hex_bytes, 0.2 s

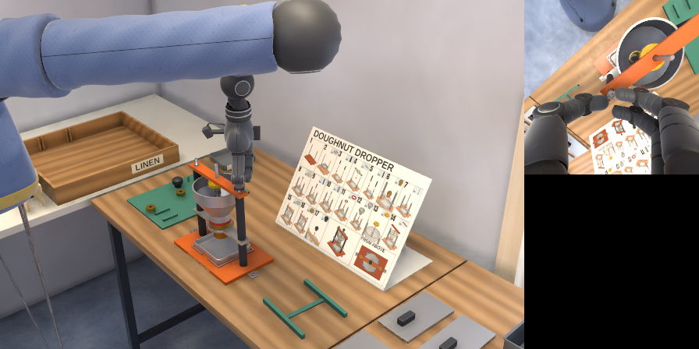R -78 777 1386, -2 100 4, 6 -4 100, 6, tips 0 -16 159, 15 14 161, -15 11 159. Base. Camera 1036, -2 48 88, 100 3 0

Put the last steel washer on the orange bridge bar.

7F87FF81B800800800FCB800800800800800800800800800800800800
